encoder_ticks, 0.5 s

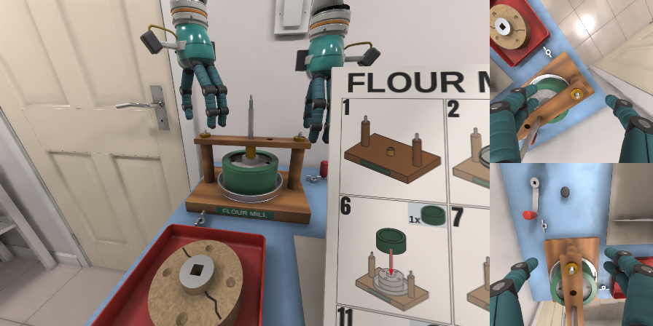R joints 119 65 -113 97 -66 70 68, 487 -241 997, -1 -2 -100, -92 39 0, 100, tips 0 -60 146, 12 57 147, -12 57 146. L joints 113 21 -91 49 -68 85 76, 562 -22 1016, 0 -1 -100, 89 46 -1, 102, tips 0 61 145, 12 -58 147, -12 -58 147. Torso joints 478. Base. Head -14 24. Camera 198 -23 1065, 88 -23 -41, -25 -97 0
3405,2792,762,3149,1299,2840,2818,100,0,-60,146,12,57,147,-12,57,146,3331,2283,1009,2604,1277,3020,2917,102,0,61,145,12,-58,147,-12,-58,147,478,0,0,2048,1885,2322

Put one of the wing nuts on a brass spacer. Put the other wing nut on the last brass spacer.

3361,2839,748,3119,1279,2825,2739,67,0,-47,146,12,35,147,-12,34,147,3331,2371,978,2830,1272,2942,3154,69,0,47,146,12,-37,147,-12,-35,147,478,0,0,2048,1885,2322
